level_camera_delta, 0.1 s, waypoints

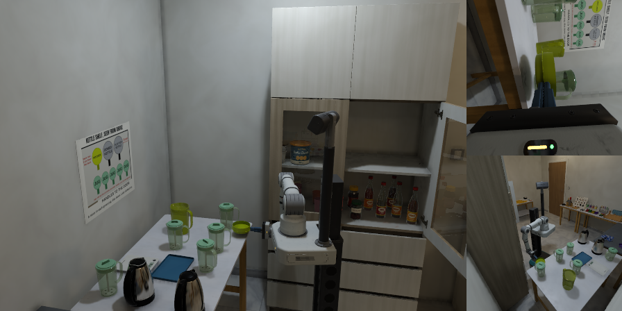R 121 1204 2425, -97 0 23, 0 -100 0, 1. Base. Camera 1255, 0 27 96, 100 1 0

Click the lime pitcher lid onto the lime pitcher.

R500453500503500500499 B500500500
